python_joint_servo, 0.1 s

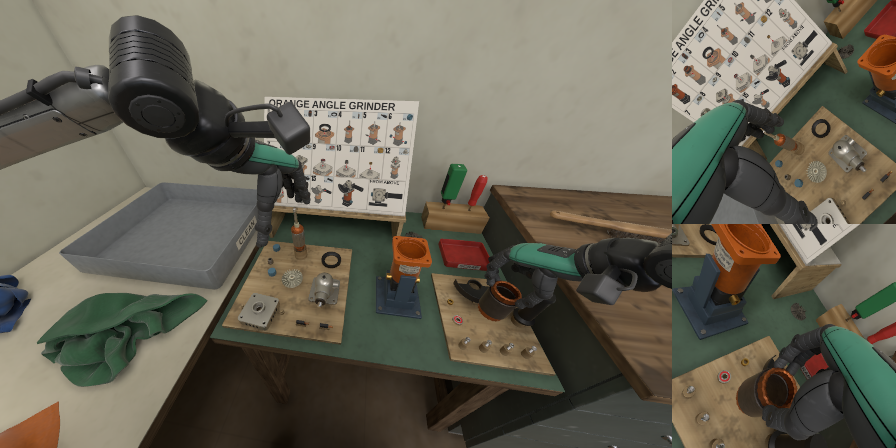R joints 67 103 -69 130 83 -41 9, 411 -334 136, 0 0 -100, 92 38 0, 40, tips 15 18 124, 24 73 125, 6 75 126, -10 41 57, -21 41 52. L joints 102 52 -72 127 75 -83 51, 440 81 296, 0 2 -100, -92 40 0, 96, tips 15 12 123, 21 -106 124, 4 -106 125, -13 -107 122, -28 -104 102. Torso joints 227. Base. Head 0 31. Camera 154 0 517, 77 0 -64, 0 -100 0
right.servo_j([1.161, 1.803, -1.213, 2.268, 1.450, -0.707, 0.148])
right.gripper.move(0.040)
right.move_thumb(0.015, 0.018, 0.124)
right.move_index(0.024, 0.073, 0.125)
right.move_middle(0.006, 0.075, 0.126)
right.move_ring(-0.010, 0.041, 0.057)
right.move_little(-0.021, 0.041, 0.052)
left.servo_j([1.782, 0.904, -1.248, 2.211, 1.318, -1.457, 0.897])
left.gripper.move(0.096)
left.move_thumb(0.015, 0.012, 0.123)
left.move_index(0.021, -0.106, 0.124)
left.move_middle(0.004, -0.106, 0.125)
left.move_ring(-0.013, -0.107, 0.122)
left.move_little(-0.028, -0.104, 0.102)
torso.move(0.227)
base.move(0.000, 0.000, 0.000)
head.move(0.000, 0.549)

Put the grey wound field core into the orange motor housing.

right.servo_j([1.229, 1.735, -1.075, 2.281, 1.521, -0.890, 0.197])
right.gripper.move(0.025)
right.move_thumb(0.017, 0.040, 0.119)
right.move_index(0.023, 0.063, 0.123)
right.move_middle(0.006, 0.063, 0.123)
right.move_ring(-0.010, 0.042, 0.056)
right.move_little(-0.021, 0.042, 0.051)
left.servo_j([1.782, 0.906, -1.247, 2.213, 1.318, -1.456, 0.896])
